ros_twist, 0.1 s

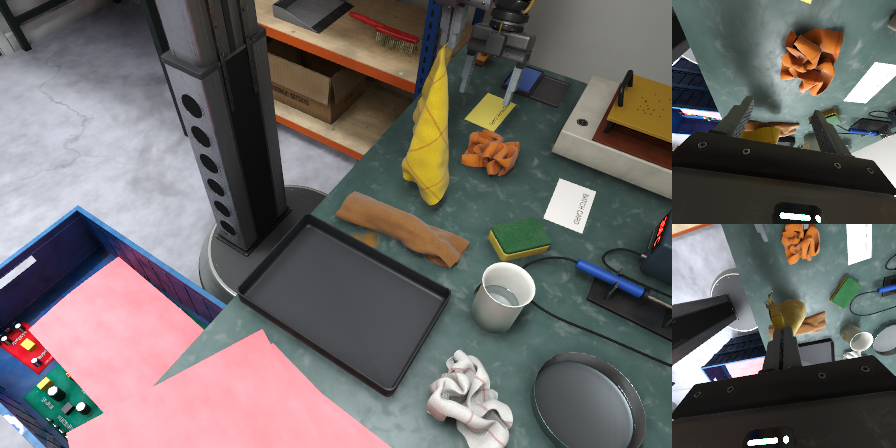R 404 16 343, 0 9 -100, 100 0 0, 2. L 439 186 152, 8 -38 -92, 100 -1 9, 80. Base. Camera 637 -634 741, -35 51 -79, 83 56 0

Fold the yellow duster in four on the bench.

right_twist: {linear: {x: 0.001, y: 0.000, z: 0.009}, angular: {x: 0.00, y: 0.00, z: 0.00}}
right_gripper: {position: 0.000}
left_twist: {linear: {x: 0.000, y: 0.000, z: 0.000}, angular: {x: 0.00, y: 0.00, z: 0.00}}
left_gripper: {position: 0.080}
cmd_vel: {linear: {x: 0.000, y: 0.000}, angular: {z: 0.00}}
